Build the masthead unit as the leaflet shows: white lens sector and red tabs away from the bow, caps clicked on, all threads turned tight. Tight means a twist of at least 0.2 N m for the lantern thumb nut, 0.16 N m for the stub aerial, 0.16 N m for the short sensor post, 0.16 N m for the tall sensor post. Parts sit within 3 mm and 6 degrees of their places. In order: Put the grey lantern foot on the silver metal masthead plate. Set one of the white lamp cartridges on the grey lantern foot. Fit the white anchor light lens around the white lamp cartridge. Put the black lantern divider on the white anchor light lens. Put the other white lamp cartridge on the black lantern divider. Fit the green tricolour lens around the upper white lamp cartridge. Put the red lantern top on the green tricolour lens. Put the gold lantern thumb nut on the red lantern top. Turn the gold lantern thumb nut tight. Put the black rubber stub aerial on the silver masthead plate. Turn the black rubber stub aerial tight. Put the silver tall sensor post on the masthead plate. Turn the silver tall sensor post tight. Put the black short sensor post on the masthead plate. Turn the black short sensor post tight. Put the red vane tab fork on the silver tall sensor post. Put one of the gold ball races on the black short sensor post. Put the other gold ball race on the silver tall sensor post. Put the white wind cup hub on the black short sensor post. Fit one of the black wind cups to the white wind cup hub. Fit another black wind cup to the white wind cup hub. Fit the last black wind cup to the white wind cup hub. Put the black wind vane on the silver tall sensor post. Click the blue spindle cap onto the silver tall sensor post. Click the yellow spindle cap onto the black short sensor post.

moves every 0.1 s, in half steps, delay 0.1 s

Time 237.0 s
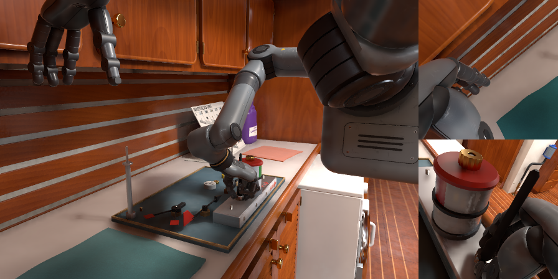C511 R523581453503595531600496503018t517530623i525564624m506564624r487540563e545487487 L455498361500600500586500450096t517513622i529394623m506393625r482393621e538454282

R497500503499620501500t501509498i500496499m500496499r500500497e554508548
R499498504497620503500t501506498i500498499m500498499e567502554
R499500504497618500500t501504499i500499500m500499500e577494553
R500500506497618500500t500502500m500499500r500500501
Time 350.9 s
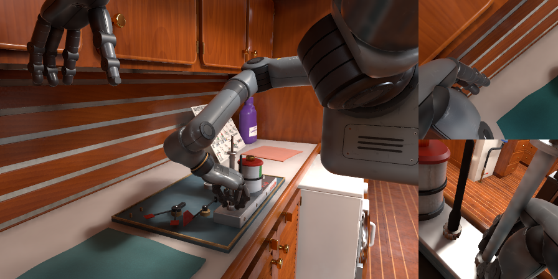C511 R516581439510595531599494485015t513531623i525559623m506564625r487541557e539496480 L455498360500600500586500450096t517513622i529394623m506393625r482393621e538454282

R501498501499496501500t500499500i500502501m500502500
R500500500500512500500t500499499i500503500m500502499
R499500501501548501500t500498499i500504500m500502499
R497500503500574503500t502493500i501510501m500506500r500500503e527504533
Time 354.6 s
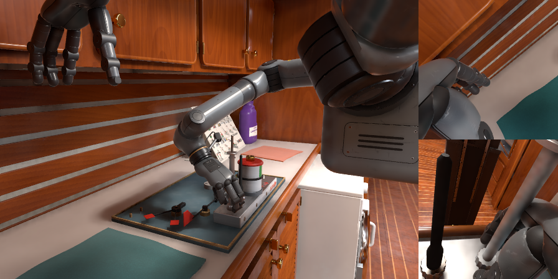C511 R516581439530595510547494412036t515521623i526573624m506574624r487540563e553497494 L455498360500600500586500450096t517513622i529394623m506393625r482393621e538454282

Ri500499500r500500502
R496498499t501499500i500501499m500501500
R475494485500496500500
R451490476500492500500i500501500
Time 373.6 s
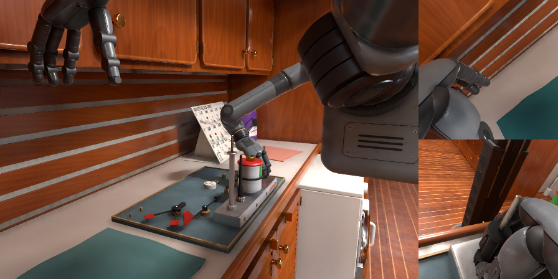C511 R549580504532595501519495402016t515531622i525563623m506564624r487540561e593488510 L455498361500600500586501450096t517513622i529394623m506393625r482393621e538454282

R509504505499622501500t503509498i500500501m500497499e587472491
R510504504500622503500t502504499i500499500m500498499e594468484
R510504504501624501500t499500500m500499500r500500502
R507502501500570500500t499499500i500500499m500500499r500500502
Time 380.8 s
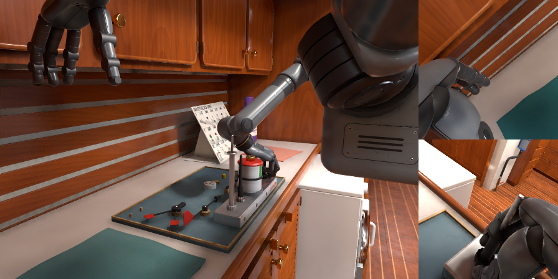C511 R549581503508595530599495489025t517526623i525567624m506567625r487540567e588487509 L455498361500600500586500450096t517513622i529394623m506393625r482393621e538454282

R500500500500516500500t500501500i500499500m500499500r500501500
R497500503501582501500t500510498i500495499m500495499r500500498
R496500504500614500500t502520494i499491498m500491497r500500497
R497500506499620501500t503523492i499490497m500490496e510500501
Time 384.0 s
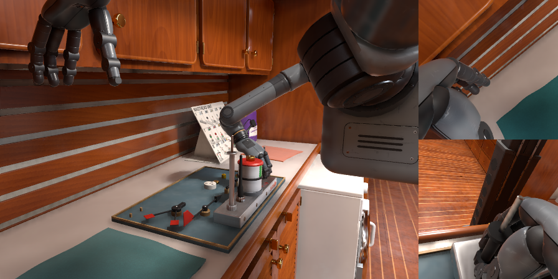C511 R549581503531595505528496404018t516529623i525563624m506564624r487540561e592488510 L455498361500600500586500450096t517513622i529394623m506393625r482393621e538454282

R504502507500620503500t502506499i500499500m500498500r500501497
R507502507500620503500t501504499m500499500r500500499e594470487
R509502505500620503500t500501500i500499500m500499500r500500501e594460478
R507502504500604503500t500499500i500499500m500500499
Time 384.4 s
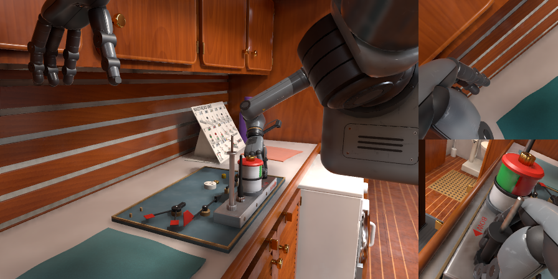C511 R549581504523595479443496418020t517528623i525564625m506565625r487541558e610484509 L455498361500600500586500450096t517513622i529394623m506393625r482393621e538454282

R504502501500522500500t500498500i500501499m500500499
R499502499500434500500t500498500i500502500m500501500r500500501
R494504497500388500500m500500499
R493504496501378499500m500501500e402530517
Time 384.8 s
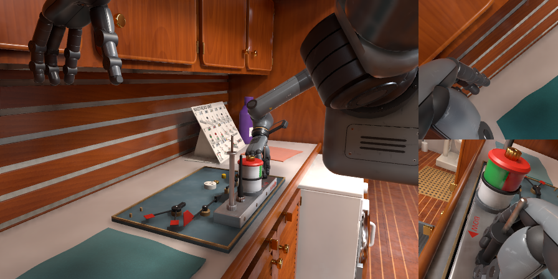C511 R550581503523595479445495416023t516526623i525565624m506566624r487541560e614483508 L456498360499600500586501450096t517513622i529394623m506393625r482393621e538455282

R496500493501376499500e407522509
R500496492501378499500e421518503
R503498491503378497500i500499499
R501498493503376497500i500501500m500501500r500500501e446506496
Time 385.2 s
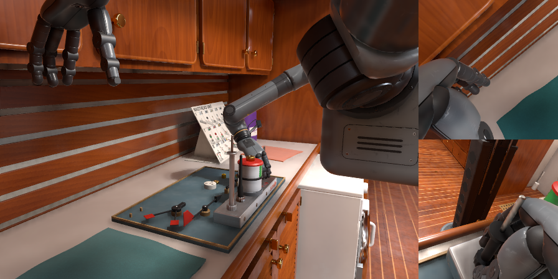C511 R549581503530595505531495405025t516525623i525566625m506567624r487541560e596488510 L455498361500600500586500450096t517513622i529394623m506393625r482393621e538455282

R503500494501378499500r500500502
R501500496501378499500t501503500i500499500m500498500r500500506e476494497
R504500496501378499500t501507499i500497499m500497499r500500505
R505498494501394499500t500502500i500499500m500499500r500500504
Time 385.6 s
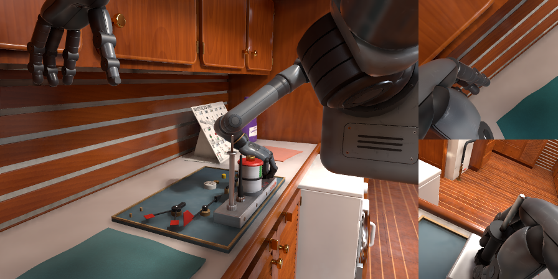C511 R549581503516595527593495464023t517527623i525567624m506567624r487540564e588489510 L455498361500600500586500450096t517513622i529394623m506393625r482393621e538454282

R501498496500474500500t500506499i500497500m500498500r500500501
R497500500500564503500t501514496i500494498m500494498r500500497e493502499
R496502504500612503500t501517495i499493498m500493497
R497502506500620500500t503514496m500495498r500500497
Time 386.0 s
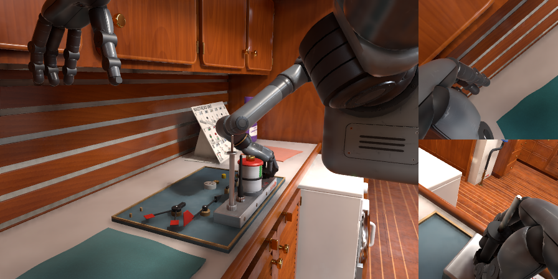C511 R549581503515595528593496462018t516530623i525565624m506564624r487540565e588488510 L456498360499600500586501450096t517513622i529394623m506393625r482393621e538454282

R499502504499620501500i499492499r500500497e524502503
R500502506499620501500t503512497i499493498
R503502506500622503500t502511497i500494498m500496499r500500497
R504502507500620503500t502508498i500496499m500498500r500500497e571484500
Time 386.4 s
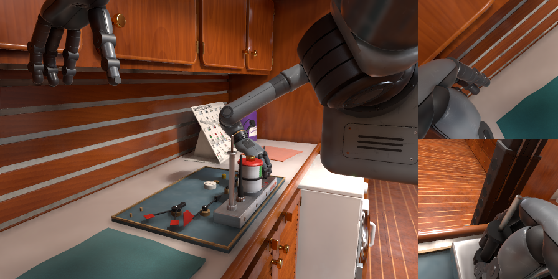C511 R549581503532595505529495404018t516530623i525564624m506563623r487541561e593489510 L455498361500600500586501450096t517513622i529394623m506393625r482393621e538454282

R506502505500622503500t502506499i500497500m500500501e582470494
R507502504500622503500t501504499i500498500
R510502504500622503500t500502500i500499500m500499500r500500501
R509502503500606503500t499500500i500500499m500500499
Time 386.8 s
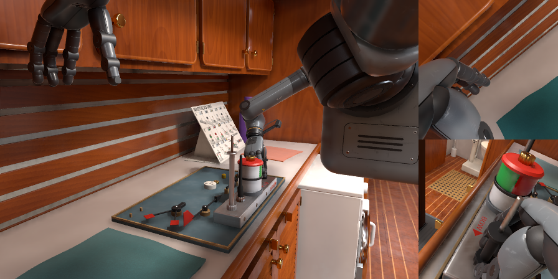C511 R549581504523595479444496417019t516529623i525565625m506564624r487541559e609484509 L455498361500600500586500450096t517513622i529394623m506393625r482393621e538454282

R504502501500526500500t500499500i500501499m500501499
R499502499500442500500t500498499i500502499m500501499
R494504497500398500500t501498500i500501500m500500499e416532523
R494502495500388497500
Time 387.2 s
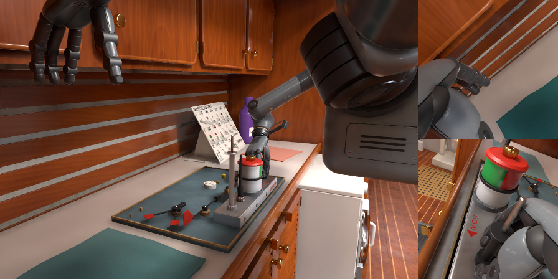C511 R549581504522595479443495418022t516527623i525567624m506566624r487541560e615483508 L456498360499600500586501450096t517513622i529394623m506393625r482393621e538454282

R497498494501388499500i500499500
R500498492501390499500i500499500e422518504
R501498490501388499500t500499500m500501500r500500502
R498498493501388499500m500501501
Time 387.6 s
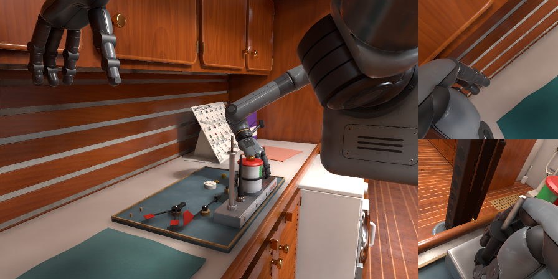C511 R549581503531595502520495402024t516526623i525567624m506566623r487541560e598488510 L456498361500600500586500450096t517513622i529394623m506393625r482393621e538455282

R500500494501390499500i500501500e457498496
R503502494501390499500
R503500494501388499500m500501500r500500502
R505500494503396500500r500500503
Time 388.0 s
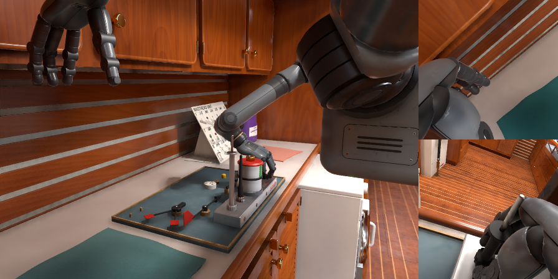C511 R549581503520595524585495448025t516525623i525567624m506567624r487541562e588489510 L455498361500600500586500450096t517513622i529394623m506393625r482393621e538455282

R504498496501434501500i500501500r500500503
R503498497500476500500r500500503
hold
Ri500501501
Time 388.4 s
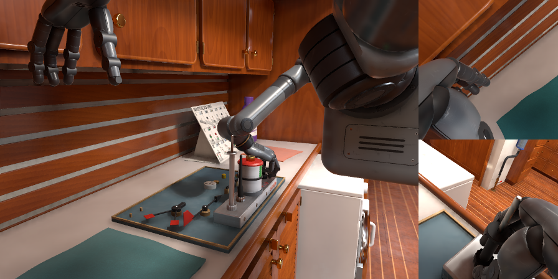C511 R550581503510595530599495485026t516525623i525568624m506568624r487540566e588489510 L456498360500600500586501450096t517513622i529394623m506393625r482393621e538455282

R499502499
Rt500499500
R501500499500486500500t500500501i500499500
R503500500500462500500t501509498i500494498m500496499r500500499
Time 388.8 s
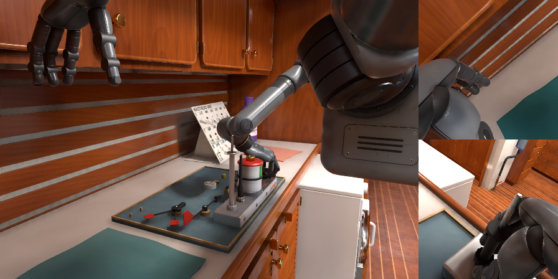C511 R549581503509595530599495486027t516525623i526569625m506568624r487540566e588489510 L455498361500600500586500450096t517513622i529394623m506393625r482393621e538455282

R503500500499484501500t500502500i500497499m500499500r500500501e503492500
R499500501500550503500t501507498i500496499m500498499r500499500
R496500504500602500500t502518495i499491498m500493498r500500498
R495502506499620499500t504529489i499486496m500488495r500500497
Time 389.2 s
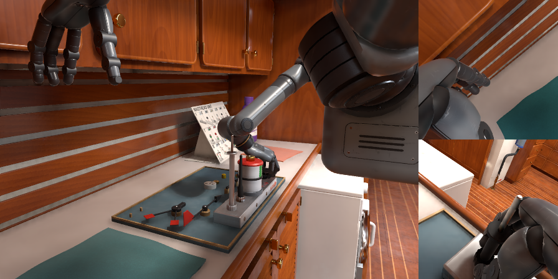C511 R549581503512595529597496474020t516529623i525565624m506566623r487540566e588488510 L456498360499600500586501450096t517513622i529394623m506393625r482393621e538454282

R497502506499624501500m500490496r500500497e517502502
R500502506499622501500t504524491m500491497r500500497
R503502506499622501500t504520493i499489497m500492497r500500497
R506502505499622501500t503516495i499491498m500494498r500500497e564488502
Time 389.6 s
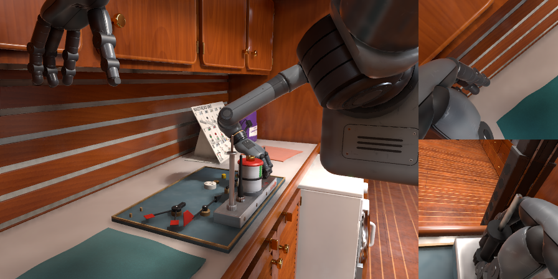C511 R549581503530595508540495409016t516531623i525564624m506563623r487540562e591489510 L455498361500600500586500450096t517513622i529394623m506393625r482393621e538455282

R506502505499622501500t503512497i500494499m500497499r500500497e576478497
R507502504499624501500t503508498i500496499m500499500e590472491
R509502503499622501500t501504499i500498499e598466483
R509502503500624500500t500501500i500499500m500499500r500500502
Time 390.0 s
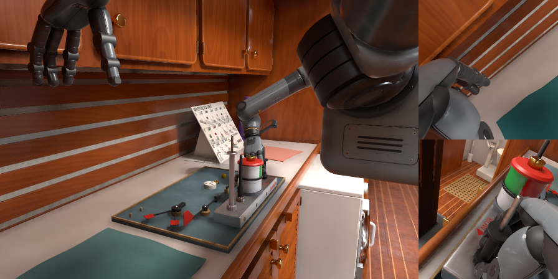C511 R549581504525595482454495412018t516529623i525565624m506564623r487540559e606485510 L455498361500600500586500450096t517513622i529394623m506393625r482393621e538455282

R506502500500568500500t499500500i500501500m500501500r500500502
R503502497499474501500t500499500i500501500m500502500
R496504496500406500500t500498500i500502500
R491502497501384499500m500500499e407534520
